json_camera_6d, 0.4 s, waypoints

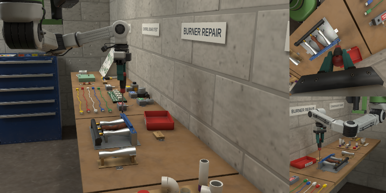R -111 -92 1400, 0 97 24, 18 -23 96, 31. Base. Camera 481, 1 -97 -23
{"arm": {"position": [-0.111, -0.092, 1.400], "rotation": [-0.984, -0.047, 0.174, 0.180, -0.230, 0.956], "gripper": 0.031}, "base": [0.000, 0.000, 0.000]}

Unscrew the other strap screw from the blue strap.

{"arm": {"position": [-0.109, -0.089, 1.399], "rotation": [-0.711, 0.164, -0.684, -0.704, -0.173, 0.689], "gripper": 0.000}, "base": [0.000, 0.000, 0.000]}
